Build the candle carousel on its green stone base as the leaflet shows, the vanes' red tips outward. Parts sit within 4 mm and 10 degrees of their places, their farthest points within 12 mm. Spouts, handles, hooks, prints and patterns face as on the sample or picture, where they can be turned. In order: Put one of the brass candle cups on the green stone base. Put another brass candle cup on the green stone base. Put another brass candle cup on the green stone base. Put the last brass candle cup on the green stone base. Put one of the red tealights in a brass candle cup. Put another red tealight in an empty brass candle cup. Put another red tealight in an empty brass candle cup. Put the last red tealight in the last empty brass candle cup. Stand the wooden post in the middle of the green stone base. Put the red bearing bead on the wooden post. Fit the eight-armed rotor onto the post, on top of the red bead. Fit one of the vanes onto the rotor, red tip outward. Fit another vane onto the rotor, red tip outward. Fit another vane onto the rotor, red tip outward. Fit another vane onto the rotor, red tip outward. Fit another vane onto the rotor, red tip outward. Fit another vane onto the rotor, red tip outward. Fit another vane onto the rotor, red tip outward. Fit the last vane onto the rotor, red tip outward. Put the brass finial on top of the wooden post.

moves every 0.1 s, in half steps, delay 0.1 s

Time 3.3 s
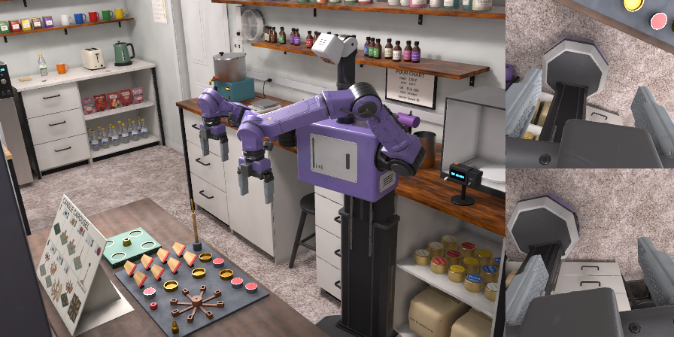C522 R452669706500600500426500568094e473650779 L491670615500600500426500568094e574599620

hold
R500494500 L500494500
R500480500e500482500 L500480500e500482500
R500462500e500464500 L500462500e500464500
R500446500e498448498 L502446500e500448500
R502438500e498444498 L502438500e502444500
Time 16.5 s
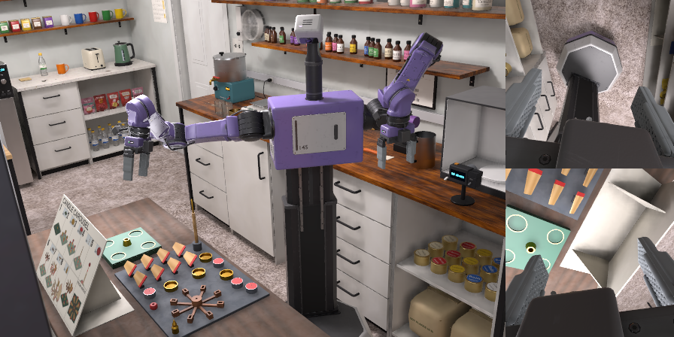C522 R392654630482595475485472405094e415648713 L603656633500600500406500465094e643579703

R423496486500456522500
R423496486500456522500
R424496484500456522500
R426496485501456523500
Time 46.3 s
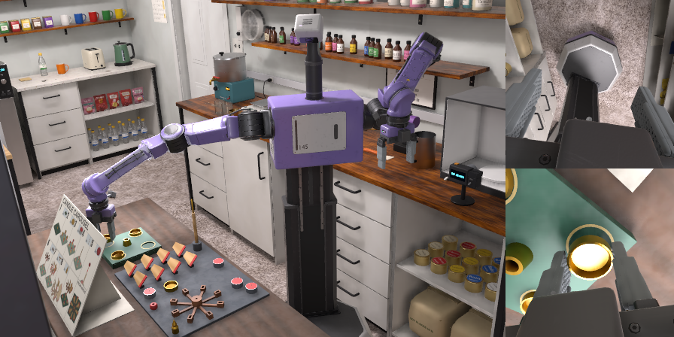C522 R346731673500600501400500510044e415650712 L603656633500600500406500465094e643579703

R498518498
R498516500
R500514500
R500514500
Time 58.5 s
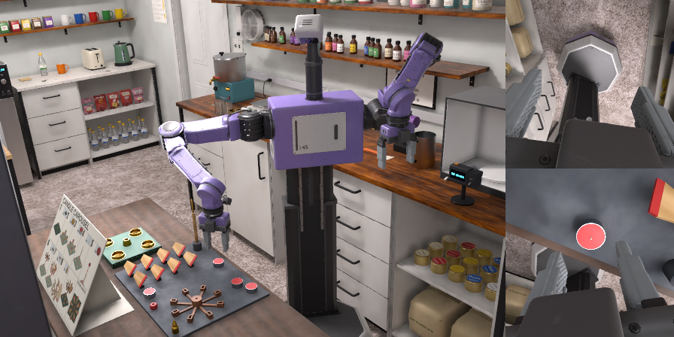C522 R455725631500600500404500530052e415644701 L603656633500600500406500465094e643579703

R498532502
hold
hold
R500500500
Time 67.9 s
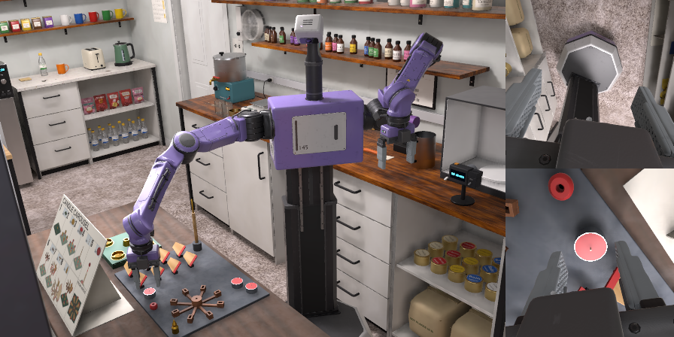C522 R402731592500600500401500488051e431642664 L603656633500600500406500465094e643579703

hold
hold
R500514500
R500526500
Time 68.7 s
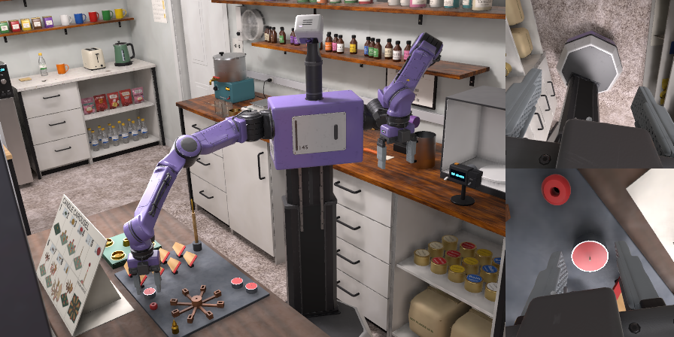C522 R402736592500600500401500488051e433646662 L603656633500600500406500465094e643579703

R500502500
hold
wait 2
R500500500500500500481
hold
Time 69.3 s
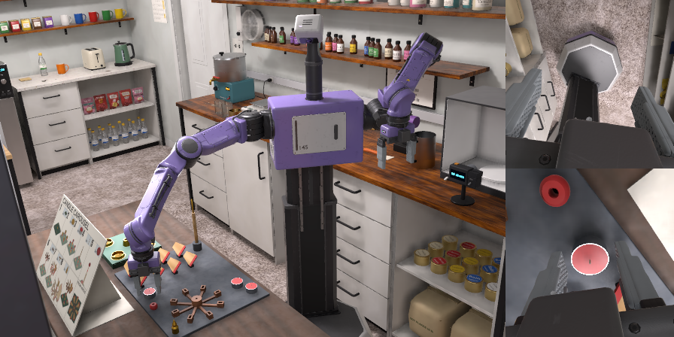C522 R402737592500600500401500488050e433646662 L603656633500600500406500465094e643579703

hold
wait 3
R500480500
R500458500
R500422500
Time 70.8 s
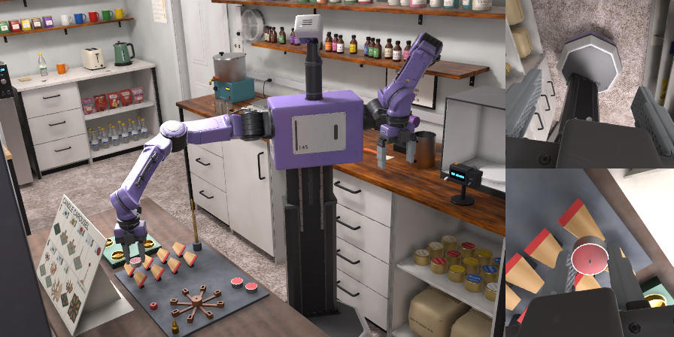C522 R387717613500600500401500488036e417640690 L603656633500600500406500465094e643579703

R421498619
R419500618
R418500620
R417500618
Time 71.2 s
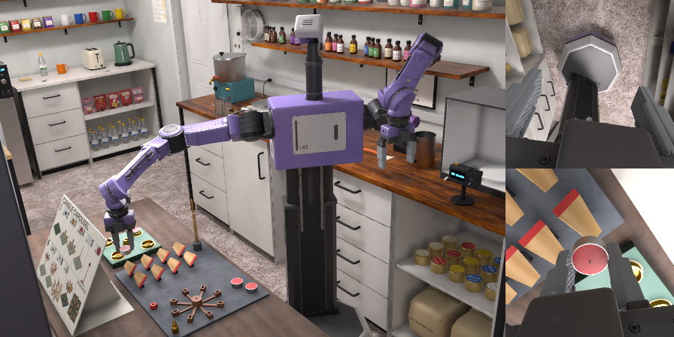C522 R374717633501600500401501488036e415650706 L603656633500600500406500465094e643579703

R417498618
R417498618
R419500616
R422506613502500500500
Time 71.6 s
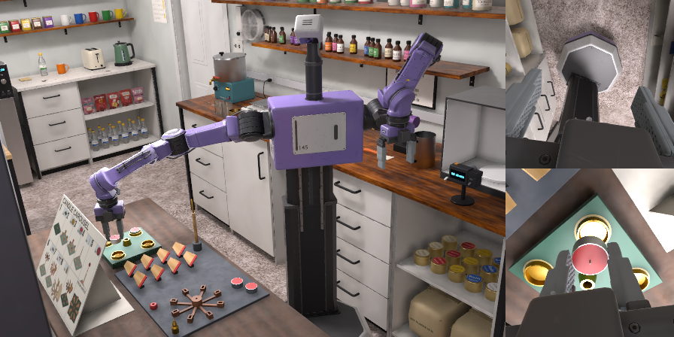C522 R362717650501600500401501488036e416654714 L603656633500600500406500465094e643579703

R428516604
R439532588
R452544568
R469548541
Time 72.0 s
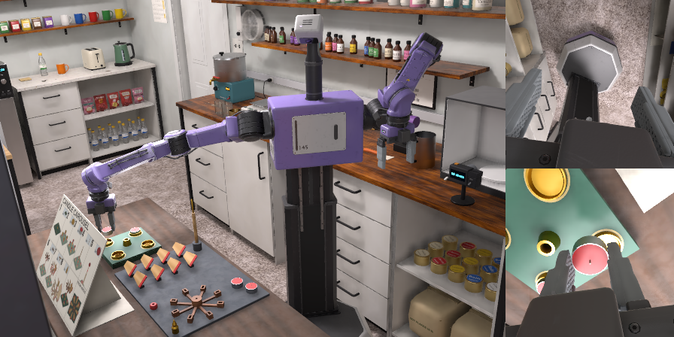C522 R349721669501600501401501488036e416656717 L603656633500600500406500465094e643579703

R483542521
R494528507
hold
hold
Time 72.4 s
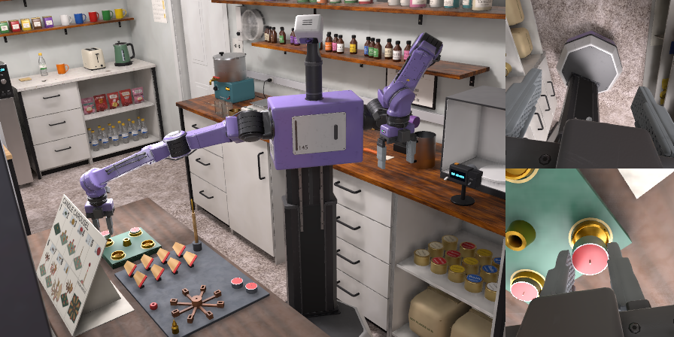C522 R346727673501600501401501488036e416657715 L603656633500600500406500465094e643579703

hold
R500510498
R499520496
R499524496
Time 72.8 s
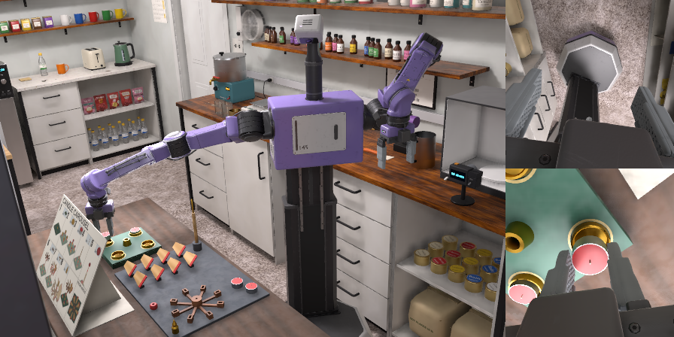C522 R346729673501600501401501488036e416657715 L603656633500600500406500465094e643579703

R498522498
R498520500
R500520500
hold
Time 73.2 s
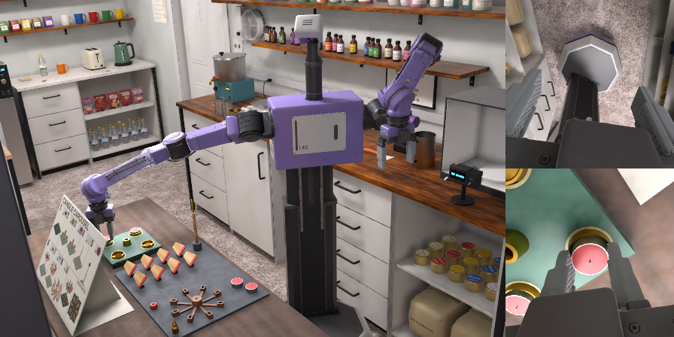C522 R346733672501600501401501488036e416658712 L603656633500600500406500465094e643579703

hold
R500502500
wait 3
R500502500500500500515
hold
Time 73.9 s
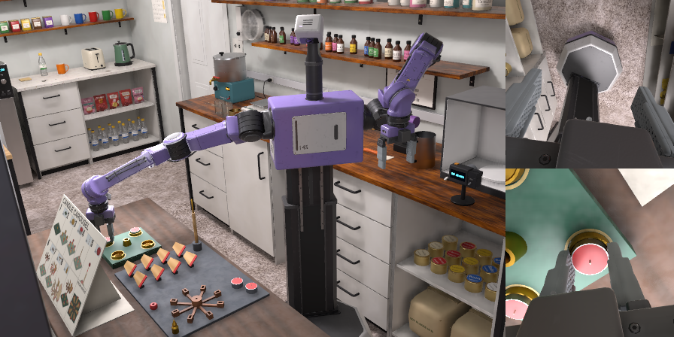C522 R346733672500600501401501488036e416658712 L603656633500600500406500465094e643579703

hold
hold
hold
hold
R502482498
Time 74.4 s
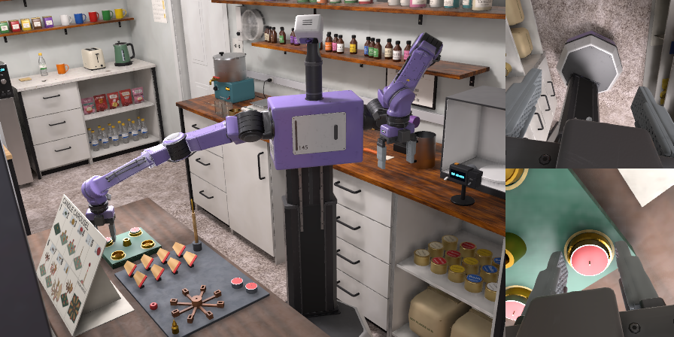C522 R346734672500600501401501488051e416658712 L603656633500600500406500465094e643579703

R509464496
R535448481e501496545
R564442464e506502560
R592448447500498500500e510506561
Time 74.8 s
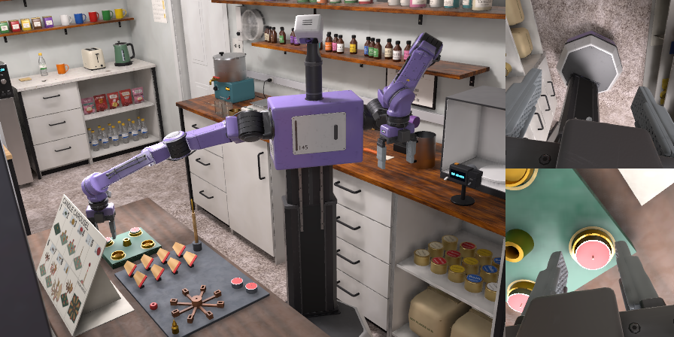C522 R349728670501600501401501488051e417657718 L603656633500600500406500465094e643579703

R610464439500496500500
R622480433500494500500
R625492429500492498500
R627496430e502498511
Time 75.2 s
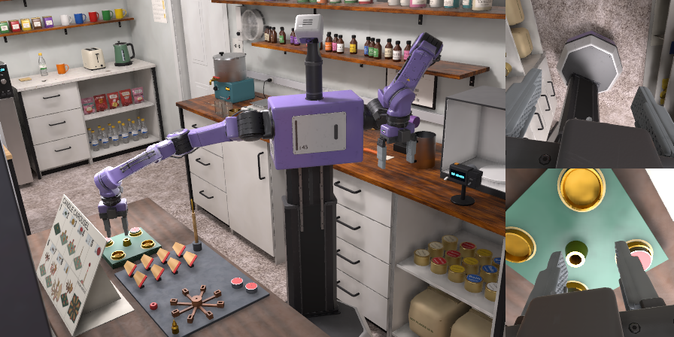C522 R366722660499600501401500486051e418657726 L603656633500600500406500465094e643579703

R627498430500494498500e500498500
R628498430498494498500
R629498428498492498500
R629498428
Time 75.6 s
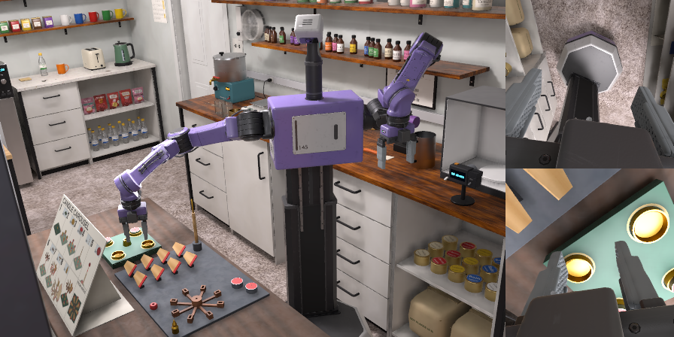C522 R384722650499600501402500482051e418657726 L603656633500600500406500465094e643579703

R629500428500494498500
R627500430500494498500
R627498430500492498500
R627498430
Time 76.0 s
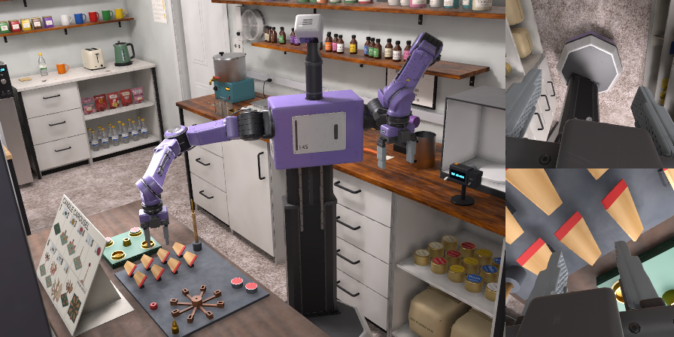C522 R405721638500600501402500479051e416653720 L603656633500600500406500465094e643579703

R627496430498494498500
R627498430498494500500
R625496429498492500500
R625498429
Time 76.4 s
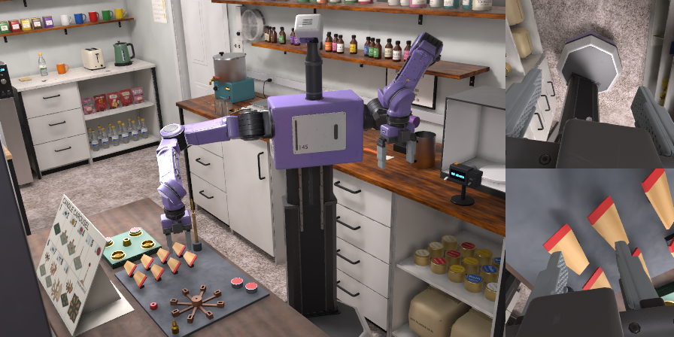C522 R429721625500600500403500475051e415646703 L603656633500600500406500465094e643579703

R625498429500494498500
R625498429500494498500
R622498431498494500500
R620504433498494500500
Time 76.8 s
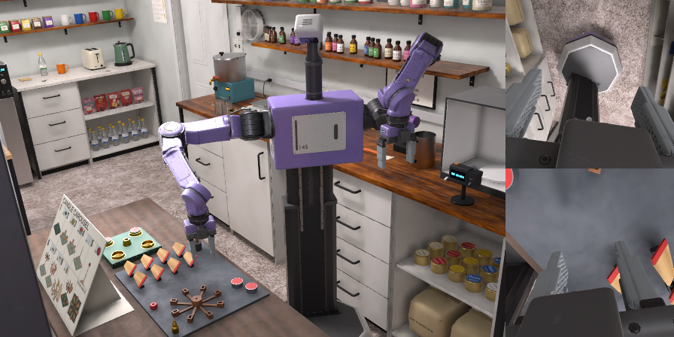C522 R449721613500600501404500471051e419638683 L603656633500600500406500465094e643579703

R613514437498494500500
R597530444
R576546456
R547550471498498498500
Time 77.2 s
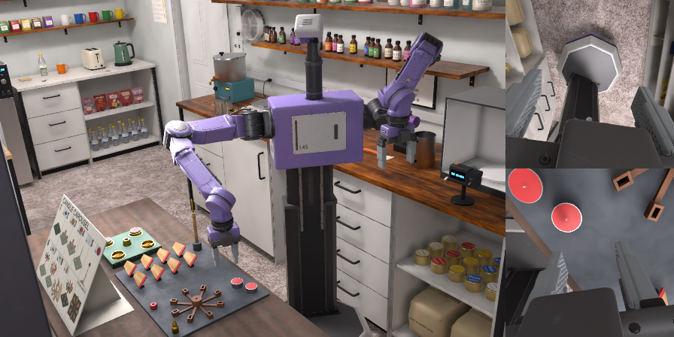C522 R468724603500600501405500469051e429634666 L603656633500600500406500465094e643579703

R521544486
R505528495
hold
hold
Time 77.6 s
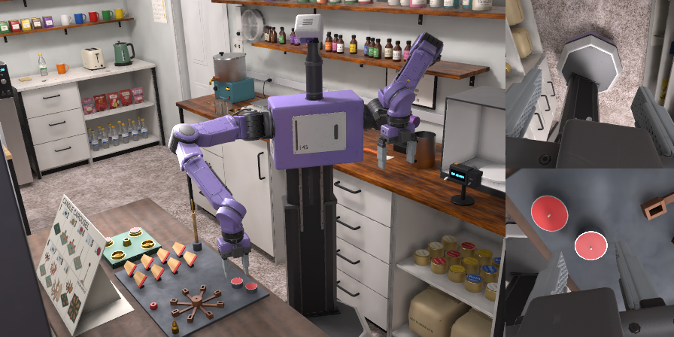C522 R472730600500600500405500468051e432635663 L603656633500600500406500465094e643579703

hold
hold
R500514498
R498526500500500502500
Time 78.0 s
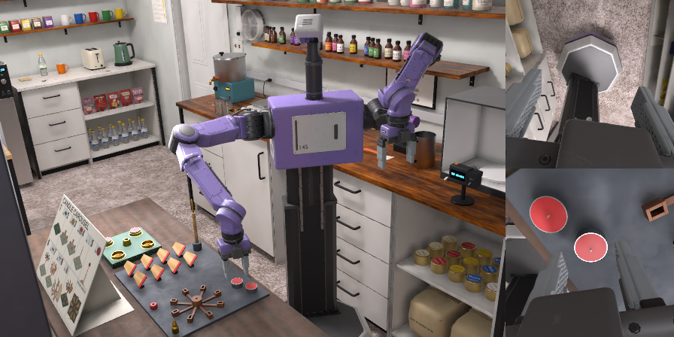C522 R472731600501600500405500468051e432636662 L603656633500600500406500465094e643579703

R498534500e506514493
R498532500e506514493
R498522500e503512496
hold
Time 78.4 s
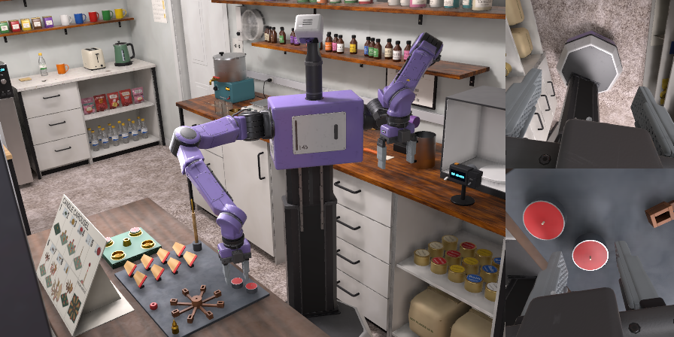C522 R471736600500600500405500468051e433638661 L603656633500600500406500465094e643579703

hold
hold
hold
R500500500500500500481
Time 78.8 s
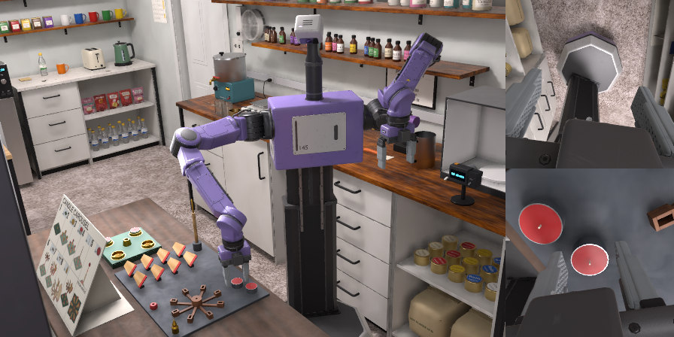C522 R471737600500600500405500468051e433638661 L603656633500600500406500465094e643579703

hold
hold
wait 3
R500482500
R500460500
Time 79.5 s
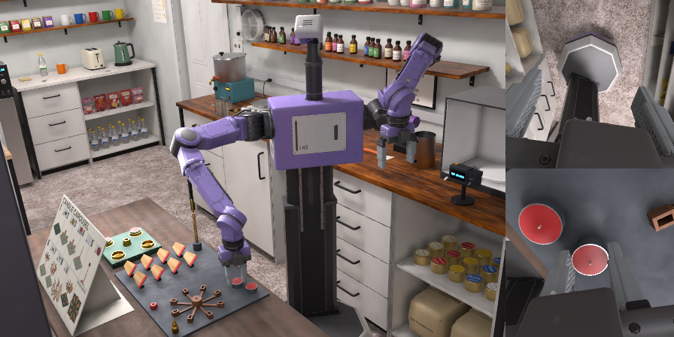C522 R471737600500600500405500468036e433638661 L603656633500600500406500465094e643579703

R500426500
R495402505
R471408525e457478559
R439430549e442498584
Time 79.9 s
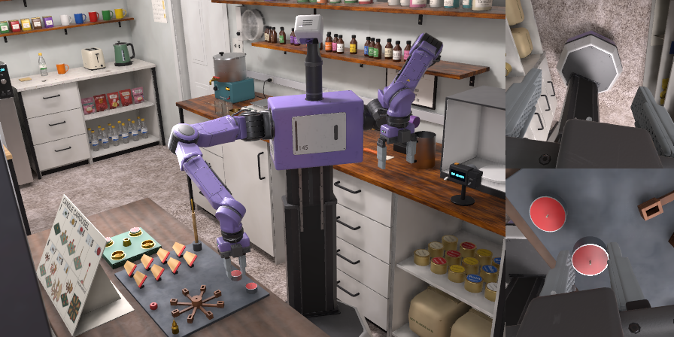C522 R471727600500600499405500468036e431634664 L603656633500600500406500465094e643579703

R410462571e433520607
R394482580e434538621
R389494586
R386498587
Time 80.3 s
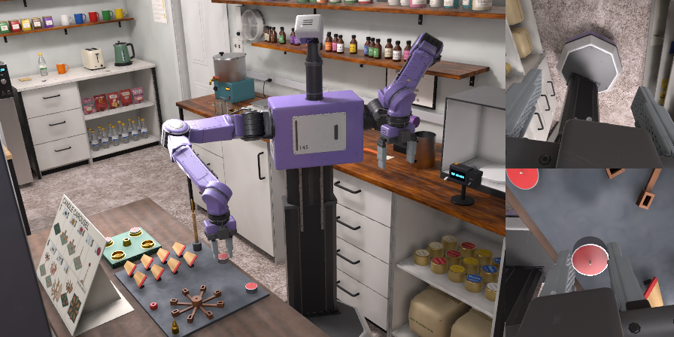C522 R457717611500600499405500468036e419638685 L603656633500600500406500465094e643579703

R388500587
R388500587504500501500
R388502587
R386500589
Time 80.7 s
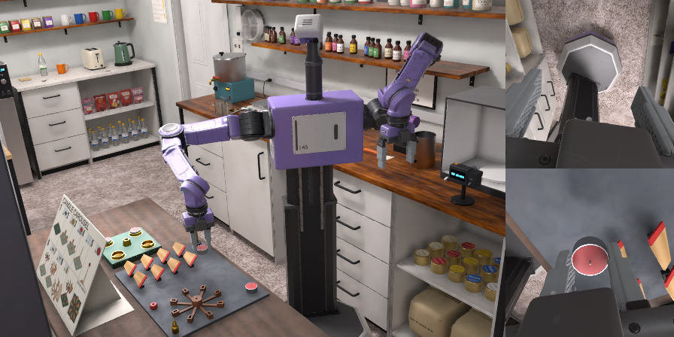C522 R441717624500600499405500468036e415646703 L603656633500600500406500465094e643579703

R386502589
R386500589
R386500589
R386500589
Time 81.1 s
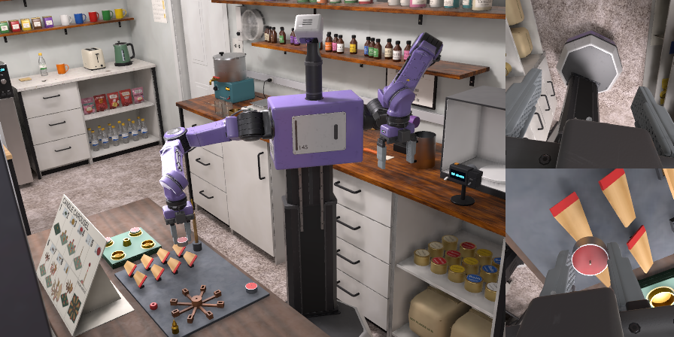C522 R420717640501600500405501468036e418657725 L603656633500600500406500465094e643579703

R386500589
R388502587e528528561
R393508584
R401518578
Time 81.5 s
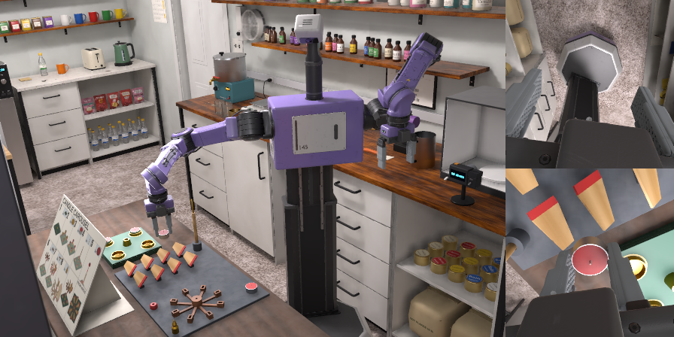C522 R402717654500600500405501468036e423662736 L603656633500600500406500465094e643579703

R415534564
R435548550
R459550530e511522506
R480544516e508520502
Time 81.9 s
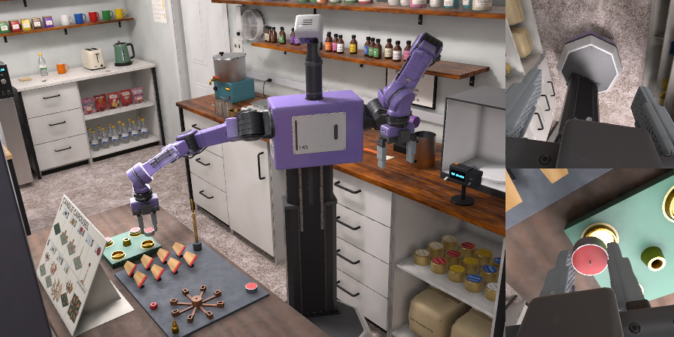C522 R388723664501600501405501468036e425665739 L603656633500600500406500465094e643579703

R493528507e506514501
R500514502e502506498
Re502502500
hold
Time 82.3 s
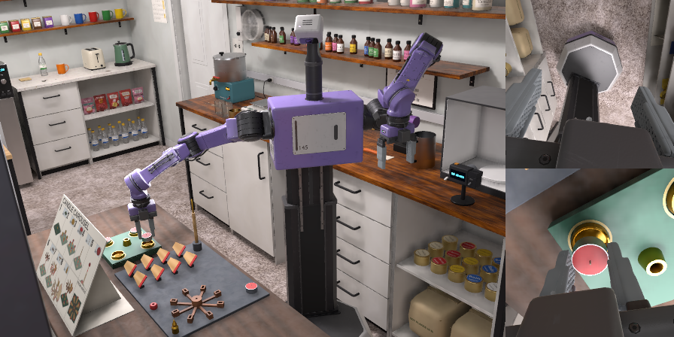C522 R386727666500600501405500468036e426667739 L603656633500600500406500465094e643579703

hold
R500508500
R498518500
R498522500
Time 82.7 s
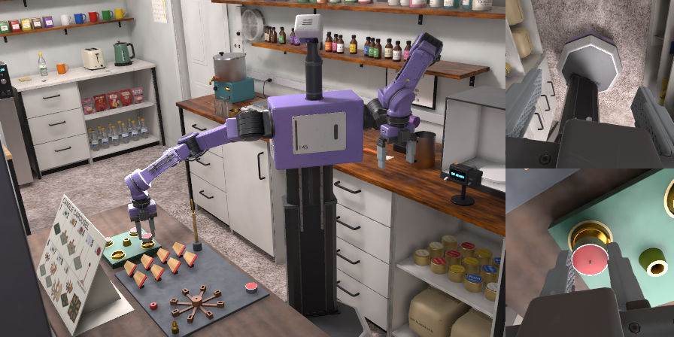C522 R386729666500600501405500468036e426667739 L603656633500600500406500465094e643579703

R500522498
R500522500
R500520500
R500514500
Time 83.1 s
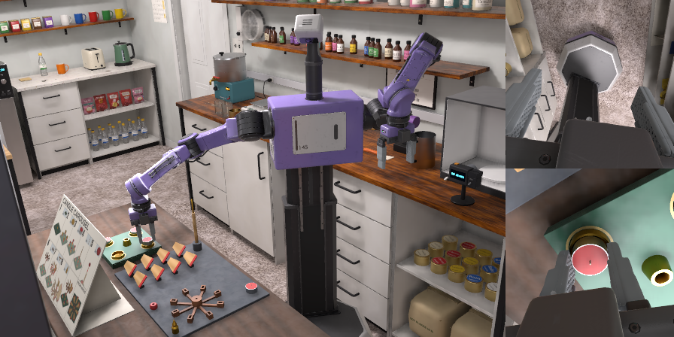C522 R386732666500600501405500468036e426668739 L603656633500600500406500465094e643579703

hold
hold
hold
R500500500500500500515
hold
